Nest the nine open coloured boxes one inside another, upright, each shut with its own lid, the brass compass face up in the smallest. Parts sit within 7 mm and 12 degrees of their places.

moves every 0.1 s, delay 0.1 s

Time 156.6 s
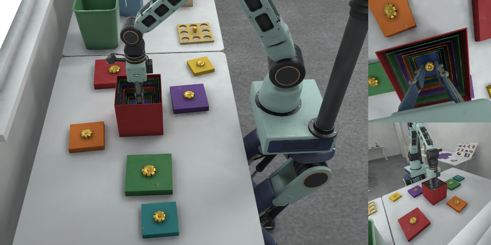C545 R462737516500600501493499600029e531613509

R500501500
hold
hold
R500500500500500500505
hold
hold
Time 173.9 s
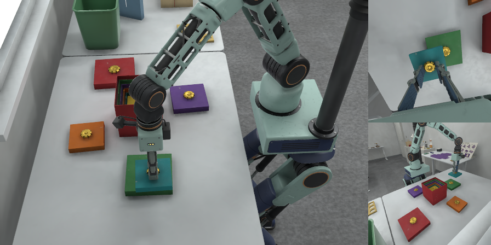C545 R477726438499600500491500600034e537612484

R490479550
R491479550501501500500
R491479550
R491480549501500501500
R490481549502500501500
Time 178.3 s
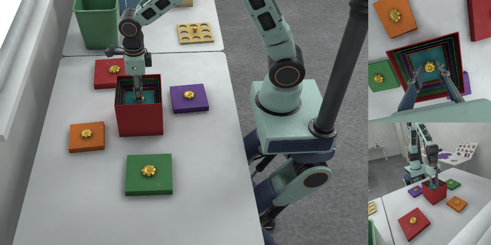C545 R462731516499600500493500600034e534611509

hold
hold
R500500500500500500508
hold
hold
hold
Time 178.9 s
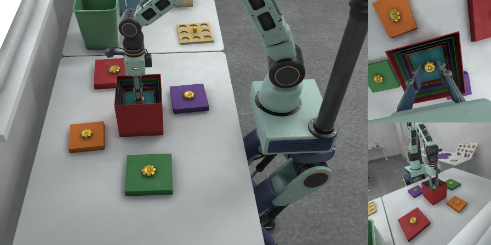C545 R462731516499600500493500600042e534611509

R500497500
R500490500
R499481500
R498473499
R492471496
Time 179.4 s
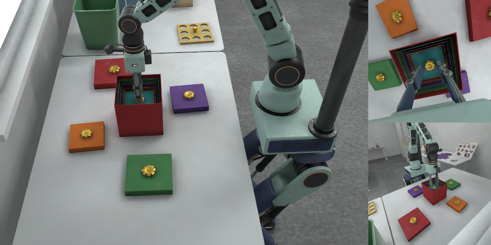C545 R461726516499600500493500600042e536610509

R484473491500499500500
R472479487
R463487482500498499500
R456494479500498499500
R454500478500498500500
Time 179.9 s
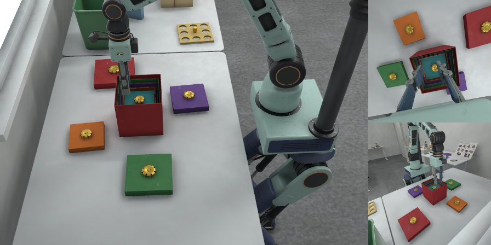C545 R450713510500600500492500600042e532612508

R455507479500498501500
R456513479500498501500
R458521480500498500500
R463529483500498501500
R472534487
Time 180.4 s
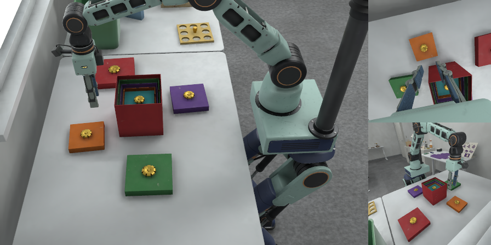C545 R426718499501600500488500599042e510629503

R483535492500499501500
R490531496
R495524498
R499516499
R500509500
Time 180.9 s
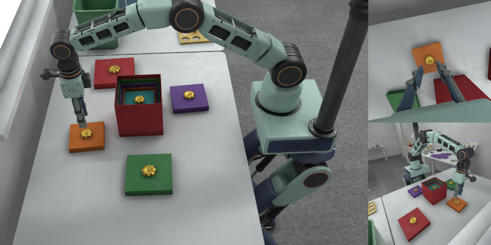C545 R417735494501600500487500599042e500642501

R500505500
hold
R500501500
hold
hold
R500507501500500500511
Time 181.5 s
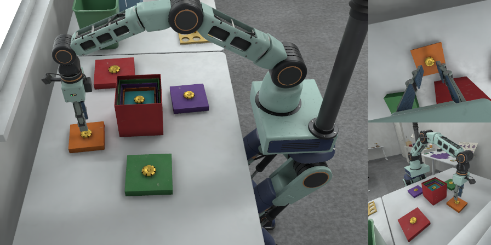C545 R417738494500600500487500599042e500643501

R500515501
R499522501
R499524500
R499518500
R500511500
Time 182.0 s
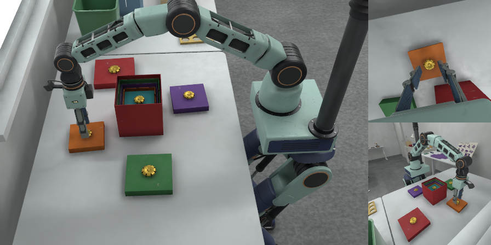C545 R416746494500600500487500599053e498646501

R500505500
hold
hold
hold
R500500500500500500483
hold
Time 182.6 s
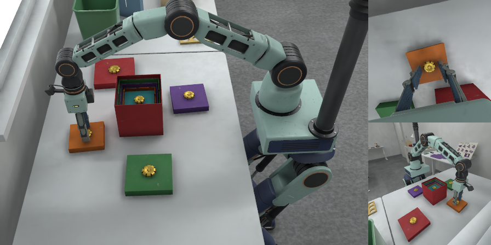C545 R416749494500600500487500599053e497647501

hold
hold
R500496500
R500490500
R500479500
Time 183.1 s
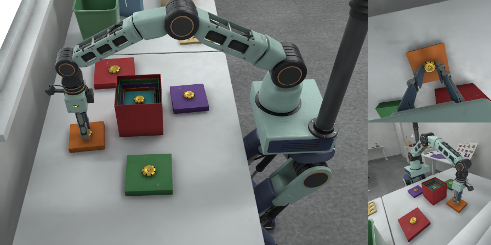C545 R416749494500600500487500599037e498647501

R501468500
R503459501
R505451502500501500500
R508449504
R513447506
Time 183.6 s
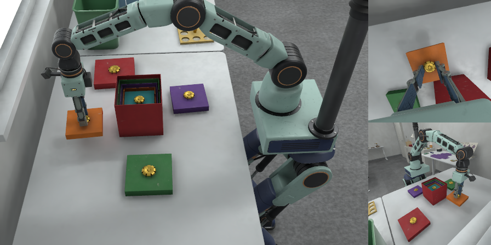C545 R417731495500600500487500599037e502639501

R519453508500501500500
R525461511
R532471515501501500500
R538484518501502500500
R544491520501502501500
